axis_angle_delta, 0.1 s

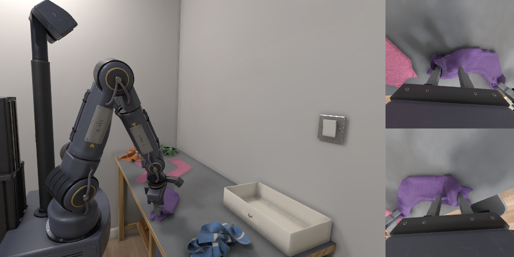R 354 -122 794, 19 29 -94, -51 -79 -35, 41. L 406 147 794, 7 -34 -94, 20 -92 35, 42. Base. Camera 94 -906 1231, 44 89 -14, 90 -44 4

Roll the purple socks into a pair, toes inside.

right position: -0.5 -0.8 -0.1; rotation: 0.59 -0.42 -0.70 0.1
left position: -0.2 0.8 0.0; rotation: 0.13 -0.99 -0.01 0.2
